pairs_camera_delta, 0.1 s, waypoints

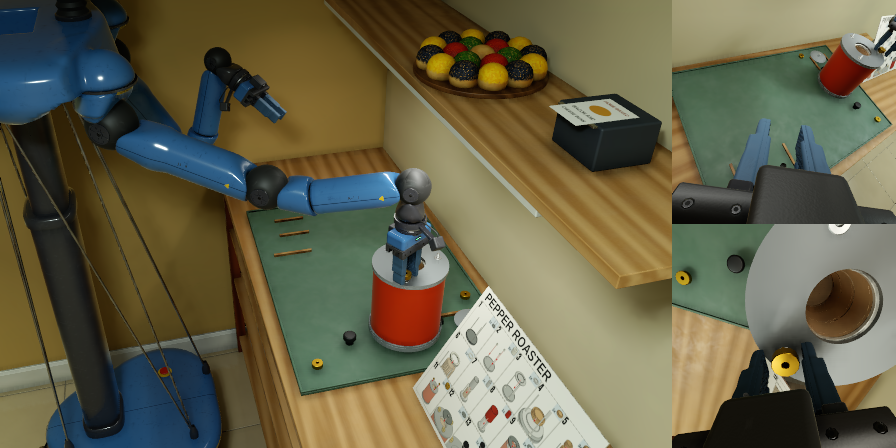R 155 110 1513, -1 84 55, 70 -38 60, 35. L -161 -301 1877, 74 67 -2, -37 39 -84, 28. Base. Camera 1156, 1 -84 -55

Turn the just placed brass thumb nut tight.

R: position x=+0 y=+0 z=-1 rotation rx=+0.2 ry=-15.9 rz=-10.4 grip=-21 | L: position x=+1 y=+0 z=+0 rotation rx=+0.4 ry=-0.1 rz=+0.5 | base forward=+0 left=+0 turn_left=+0.0
